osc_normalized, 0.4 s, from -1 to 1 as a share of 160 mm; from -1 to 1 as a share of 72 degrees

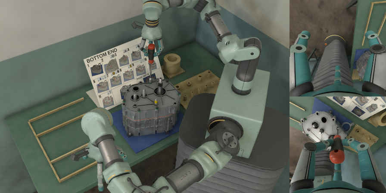R 449 -236 371, 0 0 -100, -62 -78 0, 27, tips 0 -22 146, 19 10 146, -18 11 146. L 409 369 312, 0 0 -100, 98 -19 0, 142, tips 0 82 146, 71 -41 147, -71 -41 147. Base. Camera 53 927 1295, 24 -67 -70, -94 -35 0

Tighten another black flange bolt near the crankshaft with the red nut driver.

[-0.001, 0.001, -0.001, -0.001, 0.001, -0.662, 0.82, 0.000, 0.000, 0.000, 0.000, 0.000, 0.000, 0.000, 0.000, 0.000, 0.000, 0.000, 0.000, 0.000, 0.000, 0.000, -1.00, 0.000, 0.000, 0.000, 0.000, 0.000, 0.000, 0.000, 0.000, 0.000, 0.000, 0.000, 0.000]
